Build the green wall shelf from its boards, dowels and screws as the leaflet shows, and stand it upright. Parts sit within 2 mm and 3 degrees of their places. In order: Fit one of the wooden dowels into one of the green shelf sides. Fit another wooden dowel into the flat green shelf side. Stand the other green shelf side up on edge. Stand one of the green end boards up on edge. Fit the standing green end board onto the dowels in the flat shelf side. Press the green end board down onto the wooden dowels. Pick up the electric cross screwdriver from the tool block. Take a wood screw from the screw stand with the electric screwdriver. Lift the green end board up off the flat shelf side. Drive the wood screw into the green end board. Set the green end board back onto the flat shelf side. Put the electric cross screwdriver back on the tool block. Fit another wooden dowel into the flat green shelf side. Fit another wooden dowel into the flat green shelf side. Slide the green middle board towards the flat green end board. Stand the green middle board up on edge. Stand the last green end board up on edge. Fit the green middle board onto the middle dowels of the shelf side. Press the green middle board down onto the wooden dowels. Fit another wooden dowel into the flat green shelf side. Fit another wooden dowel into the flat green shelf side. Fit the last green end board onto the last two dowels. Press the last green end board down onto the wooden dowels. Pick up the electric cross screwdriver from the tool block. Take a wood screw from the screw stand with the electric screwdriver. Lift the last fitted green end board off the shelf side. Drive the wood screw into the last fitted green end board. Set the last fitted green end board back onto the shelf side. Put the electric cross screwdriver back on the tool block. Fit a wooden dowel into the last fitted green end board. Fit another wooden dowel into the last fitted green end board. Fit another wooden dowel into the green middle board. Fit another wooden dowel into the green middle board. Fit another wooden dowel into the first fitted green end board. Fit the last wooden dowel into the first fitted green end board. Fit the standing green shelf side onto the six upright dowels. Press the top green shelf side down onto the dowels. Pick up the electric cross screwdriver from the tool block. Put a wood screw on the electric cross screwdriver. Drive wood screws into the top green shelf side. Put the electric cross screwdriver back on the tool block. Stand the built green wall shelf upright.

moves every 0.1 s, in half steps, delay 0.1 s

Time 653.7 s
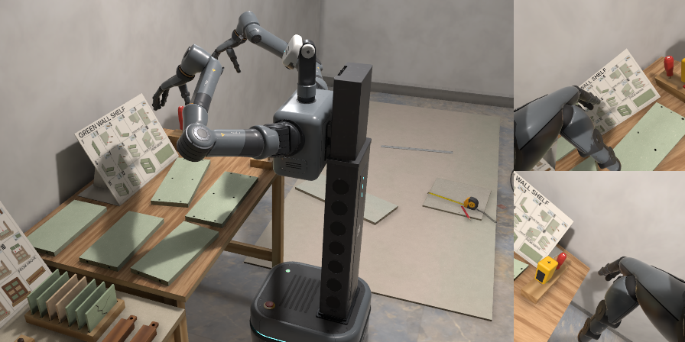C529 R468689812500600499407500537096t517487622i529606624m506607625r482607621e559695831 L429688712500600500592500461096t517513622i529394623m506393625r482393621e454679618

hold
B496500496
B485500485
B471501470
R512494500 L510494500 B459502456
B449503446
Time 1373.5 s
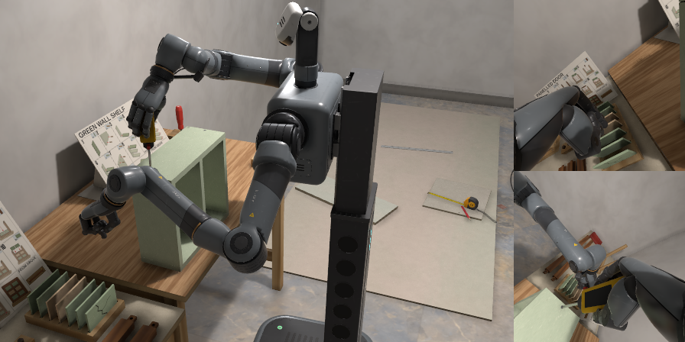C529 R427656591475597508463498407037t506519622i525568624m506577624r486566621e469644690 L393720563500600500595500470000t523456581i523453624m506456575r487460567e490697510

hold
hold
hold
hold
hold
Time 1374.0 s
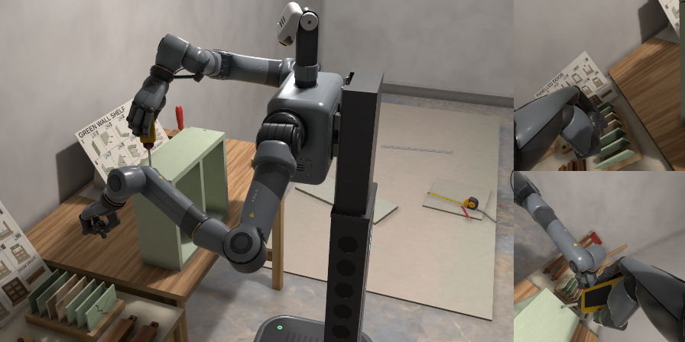C529 R427656591475597508463498407037t506519622i525568624m506577624r486566621e469644690 L393720563500600500595500470000t523456581i523453624m506456575r487460567e490697510

hold
hold
hold
hold
hold
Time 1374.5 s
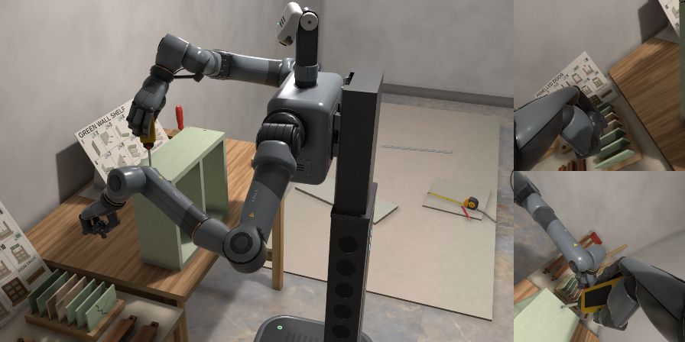C529 R427656591475597508463498407037t506519622i525568624m506577624r486566621e469644690 L393720563500600500595500470000t523456581i523453624m506456575r487460567e490697510

hold
hold
hold
hold
hold
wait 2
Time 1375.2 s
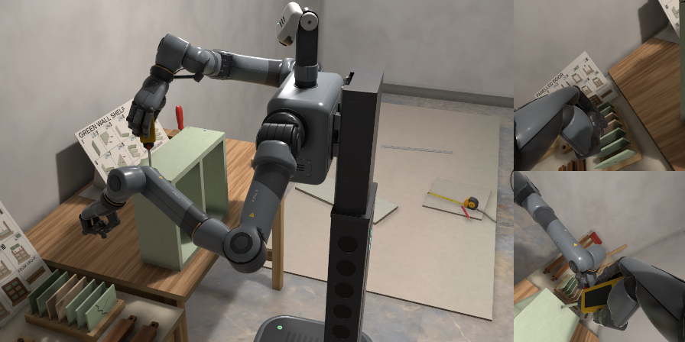C529 R427656591475597508463498407037t506519622i525568624m506577624r486566621e469644690 L393720563500600500595500470000t523456581i523453624m506456575r487460567e490697510

hold
hold
hold
hold
hold
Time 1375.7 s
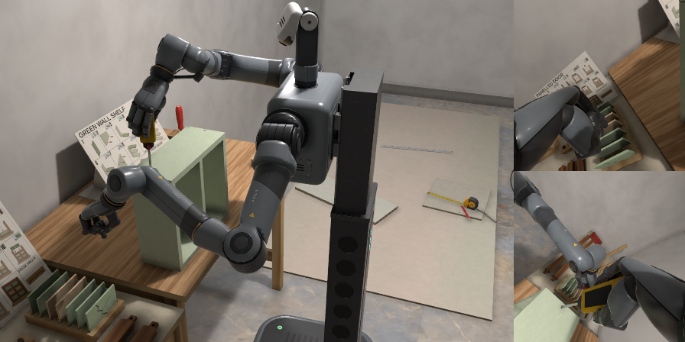C529 R427656591475597508463498407037t506519622i525568624m506577624r486566621e469644690 L393720563500600500595500470000t523456581i523453624m506456575r487460567e490697510

hold
hold
hold
hold
hold
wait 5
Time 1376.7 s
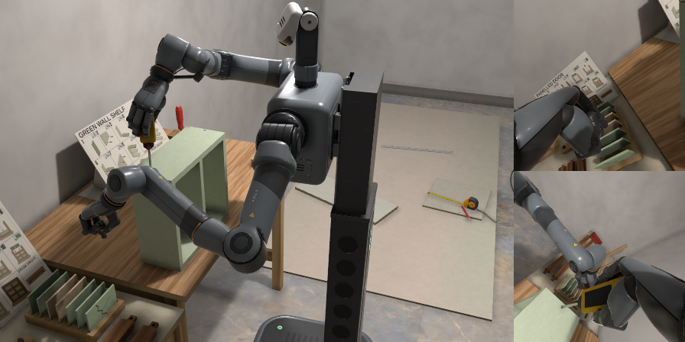C529 R427656591475597508463498407037t506519622i525568624m506577624r486566621e469644690 L393720563500600500595500470000t523456581i523453624m506456575r487460567e490697510

hold
hold
R494524502
R494516502
R494508502
R498500502
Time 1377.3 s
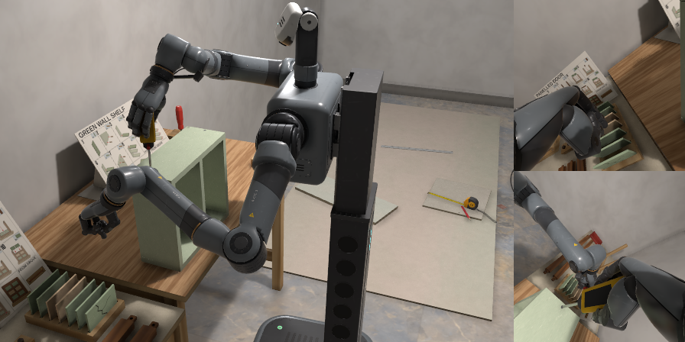C529 R426656591476597508463499407037t507519622i525568624m506577624r486566621e469644690 L392720563500600500595500470000t523456581i523453624m506456575r487460567e490697510

R500490502
R502478502
R502466500t514556472m500480494r500501500
R502462500
R502476500
